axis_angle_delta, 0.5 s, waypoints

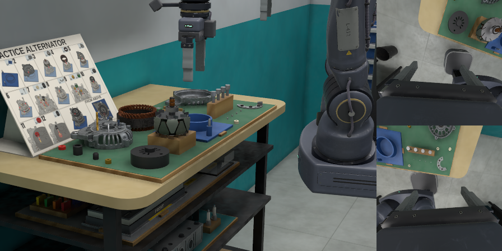R 324 -304 325, 0 0 -100, 0 -100 0, 110. L 400 381 271, 0 0 -100, 0 -100 0, 110. Base. Camera 92 1728 547, 22 -93 -28, -97 -23 1

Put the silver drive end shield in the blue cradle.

right position: 0.2 0.2 0.0
left position: 0.2 0.2 -0.1
base: 6.9 7.8 -12.9
